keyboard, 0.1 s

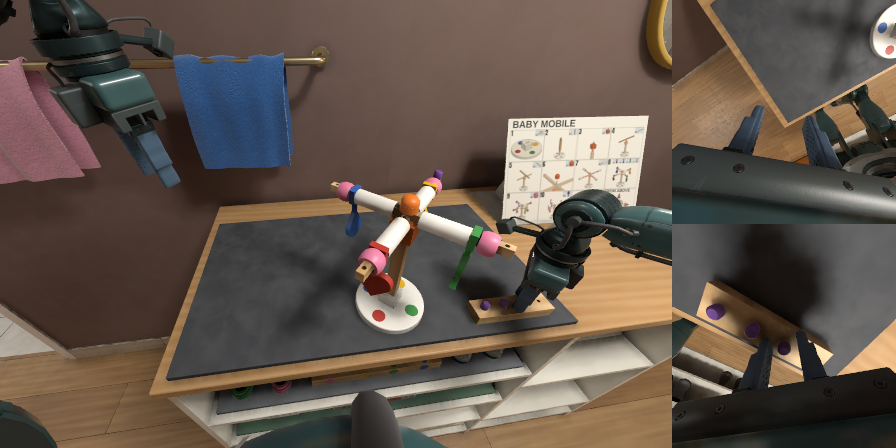R 369 433 304, -1 100 -1, 61 1 79, 30. L -244 162 319, 5 100 8, 80 1 -60, 48. Base. Head 7 39. Camera 1323, 0 63 78, 100 0 0

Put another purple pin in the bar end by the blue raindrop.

R> x30
